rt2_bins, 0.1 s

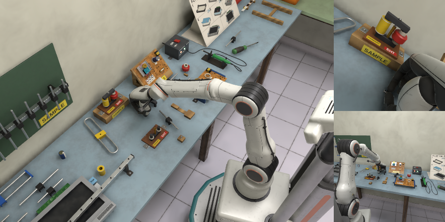R 663 -188 -2, 0 0 -100, 89 -45 0, 0, tips 25 57 155, 26 82 156, 9 62 105, -14 58 93, -30 55 85. Base. Camera 248 737 1257, 18 -60 -78, -96 -29 1

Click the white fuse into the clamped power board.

0 128 128 128 128 128 128 255 128 129 128 128 128 128 128 128 128 128 128 128 128 128 128 128 128 128
